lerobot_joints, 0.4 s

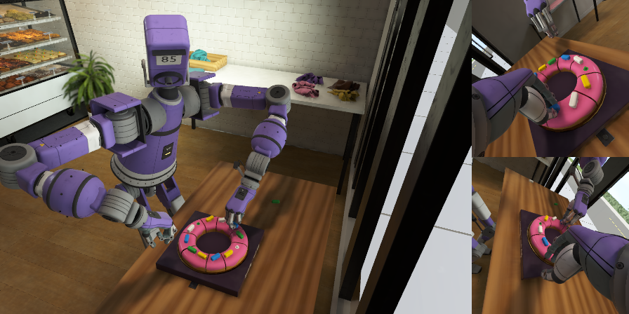R joints 113 96 -103 123 115 -56 -59, 327 -298 129, 0 0 -100, 28 96 0, 23, tips 15 28 125, 24 66 125, 6 66 126, -10 40 66. L joints 120 26 -120 105 102 -24 -17, 420 -51 84, -2 -4 -100, -9 100 -4, 6, tips 13 -35 124, 23 -55 125, 6 -57 125, -11 -43 56. Torso joints 461. Base. Camera 924 -733 855, -51 69 -51, 79 61 3
{"right_j1.pos": 112.6, "right_j2.pos": 96.2, "right_j3.pos": -103.1, "right_j4.pos": 122.7, "right_j5.pos": 114.8, "right_j6.pos": -56.3, "right_j7.pos": -59.3, "right_grip.pos": 24, "right_thumb_x.pos": 15.1, "right_thumb_y.pos": 27.7, "right_thumb_z.pos": 124.5, "right_index_x.pos": 23.6, "right_index_y.pos": 65.7, "right_index_z.pos": 125.3, "right_middle_x.pos": 5.9, "right_middle_y.pos": 66.2, "right_middle_z.pos": 125.7, "right_ring_x.pos": -9.8, "right_ring_y.pos": 40.2, "right_ring_z.pos": 66.0, "left_j1.pos": 119.5, "left_j2.pos": 25.5, "left_j3.pos": -120.2, "left_j4.pos": 105.0, "left_j5.pos": 102.3, "left_j6.pos": -23.8, "left_j7.pos": -16.5, "left_grip.pos": 6, "left_thumb_x.pos": 13.3, "left_thumb_y.pos": -34.8, "left_thumb_z.pos": 123.6, "left_index_x.pos": 22.8, "left_index_y.pos": -54.6, "left_index_z.pos": 125.3, "left_middle_x.pos": 6.2, "left_middle_y.pos": -56.5, "left_middle_z.pos": 124.9, "left_ring_x.pos": -10.8, "left_ring_y.pos": -42.7, "left_ring_z.pos": 55.9, "t1.pos": 460.8, "forward.pos": 0.0, "left.pos": 0.0, "turn_left.pos": 0.0}

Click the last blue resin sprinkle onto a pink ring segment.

{"right_j1.pos": 112.7, "right_j2.pos": 95.9, "right_j3.pos": -103.0, "right_j4.pos": 122.4, "right_j5.pos": 114.9, "right_j6.pos": -56.4, "right_j7.pos": -59.3, "right_grip.pos": 24, "right_thumb_x.pos": 15.1, "right_thumb_y.pos": 27.3, "right_thumb_z.pos": 124.7, "right_index_x.pos": 23.6, "right_index_y.pos": 65.8, "right_index_z.pos": 125.3, "right_middle_x.pos": 5.9, "right_middle_y.pos": 66.1, "right_middle_z.pos": 125.7, "right_ring_x.pos": -9.8, "right_ring_y.pos": 40.2, "right_ring_z.pos": 66.1, "left_j1.pos": 117.3, "left_j2.pos": 25.4, "left_j3.pos": -120.7, "left_j4.pos": 103.6, "left_j5.pos": 101.4, "left_j6.pos": -23.3, "left_j7.pos": -17.6, "left_grip.pos": 0, "left_thumb_x.pos": 15.1, "left_thumb_y.pos": -47.0, "left_thumb_z.pos": 119.6, "left_index_x.pos": 21.8, "left_index_y.pos": -48.6, "left_index_z.pos": 123.3, "left_middle_x.pos": 6.2, "left_middle_y.pos": -50.6, "left_middle_z.pos": 122.7, "left_ring_x.pos": -10.8, "left_ring_y.pos": -42.8, "left_ring_z.pos": 55.8, "t1.pos": 460.1, "forward.pos": 0.1, "left.pos": 0.0, "turn_left.pos": 0.0}
